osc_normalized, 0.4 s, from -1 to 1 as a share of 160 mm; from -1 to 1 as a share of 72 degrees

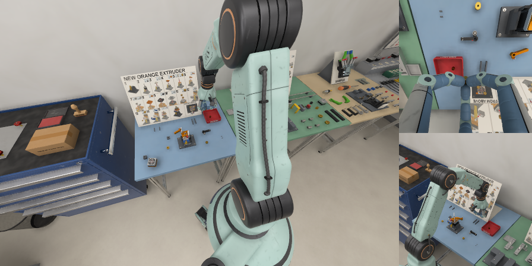R 431 -214 139, 1 -1 -100, 81 58 0, 5, tips 0 -10 133, 9 5 133, -10 6 133. Base. Camera 27 164 678, 45 -36 -82, -63 -77 0

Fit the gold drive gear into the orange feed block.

[-0.116, 0.523, 0.041, -0.001, 0.001, 0.104, 0.98, 0.000, 0.000, 0.000, 0.000, 0.000, 0.000, 0.000, 0.000, 0.000, 0.000, 0.000, 0.000]
